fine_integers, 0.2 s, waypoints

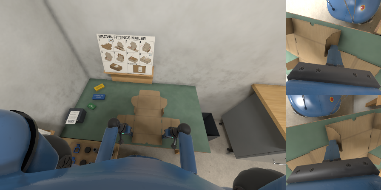R 330 -118 62, -2 39 -92, -6 92 39, 0. L 315 134 61, 2 -40 -92, -5 92 -40, 0. Base. Head 8 55. Camera 101 10 915, 57 8 -82, 14 -99 0
33008,-11846,6186,973,-30665,-6305,0,31522,13367,6085,-809,30629,-6354,0,0,0,0,1408,9604

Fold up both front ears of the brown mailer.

32895,-9581,4986,878,-30754,-6117,23,31636,11102,4986,-909,30629,-6155,0,17,-22,1,1390,9600
